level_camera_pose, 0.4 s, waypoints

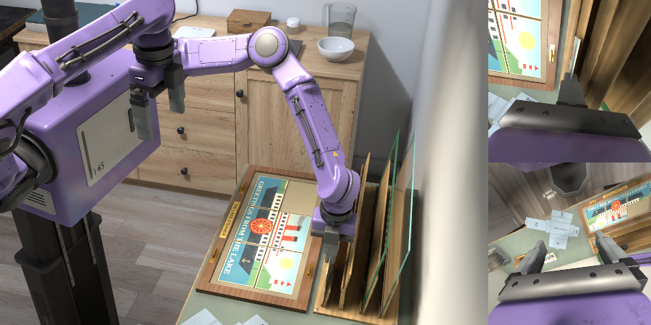R -155 564 902, 0 100 0, 45 0 89, 94. L 191 976 959, 0 100 0, 97 0 -26, 1. Base. Camera 1068, -1 59 81, 100 1 0
R461641475500600500545500589094 L548744490500600500597500474001 B500500500

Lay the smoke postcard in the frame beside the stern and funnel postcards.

L543733496500600500597500474000
